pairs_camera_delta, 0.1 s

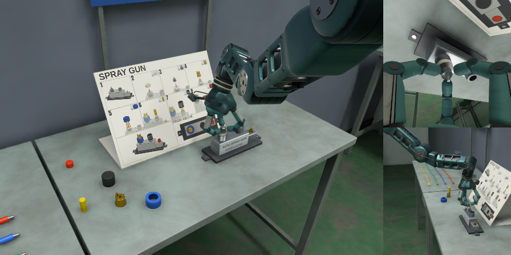R 103 8 1032, 16 74 65, 78 -49 38, 25, tips 0 -21 136, 18 10 136, -18 10 136. Base. Camera 1498, 4 -84 -54

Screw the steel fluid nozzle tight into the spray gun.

position x=-2 y=-1 z=+1 rotation rx=+1.1 ry=-22.8 rz=-14.5 grip=+1 thumb thumb_x=+0 thumb_y=+0 thumb_z=+0 index index_x=+0 index_y=+0 index_z=+0 middle middle_x=+0 middle_y=+0 middle_z=+0 | base forward=+0 left=+0 turn_left=+0.0
